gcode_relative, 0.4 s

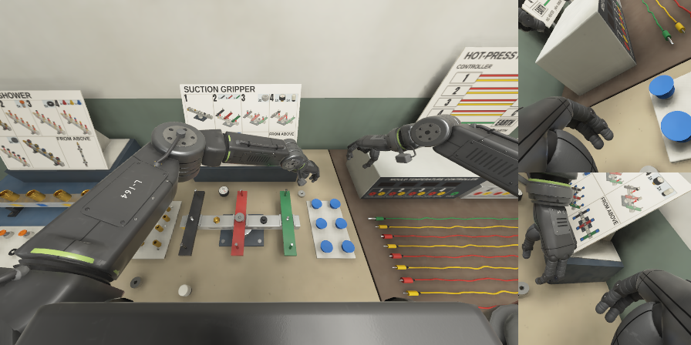R 509 -329 221, 0 0 -100, 77 64 0, 40, tips 13 13 105, 20 65 106, 5 65 105, -9 34 55, -18 33 50. L 505 -183 107, -1 1 -100, -41 91 1, 42, tips 13 -12 104, 20 -66 105, 5 -66 105, -8 -33 56, -18 -33 50. Base. Head 0 52. Camera 129 -4 649, 61 0 -79, 0 -100 0

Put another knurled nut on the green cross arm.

T2 G91 G1 X0.5 Y-0.3 Z-35.4 A-0.4 B-0.3 C3.0 S42.0
